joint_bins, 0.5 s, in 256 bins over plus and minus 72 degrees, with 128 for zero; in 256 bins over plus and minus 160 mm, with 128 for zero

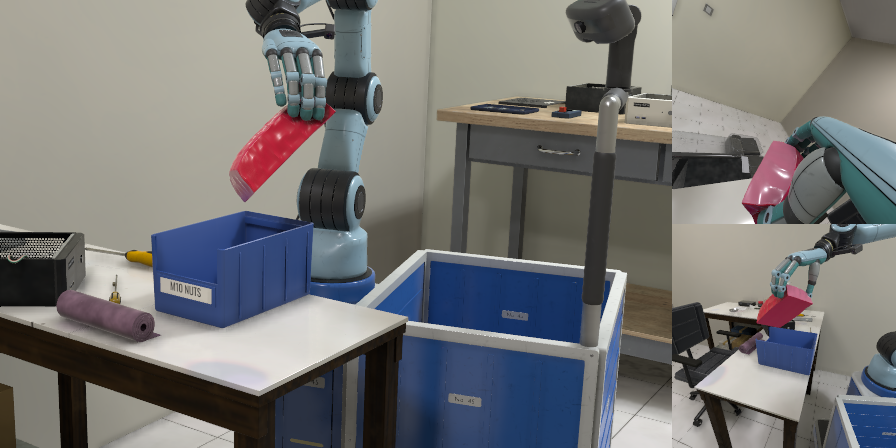R joints -90 -31 27 106 49 39 -64, 127 476 327, -17 28 -94, -56 76 33, 85, tips 19 3 149, 25 105 150, 5 106 149, -15 104 145, -33 103 130. Camera -455 1970 520, 32 -92 -23, -94 -34 2

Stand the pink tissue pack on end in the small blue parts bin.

145 127 125 131 135 139 151 158 128 128 128 128 128 128 128 128 128 128 128 128 128 128 128
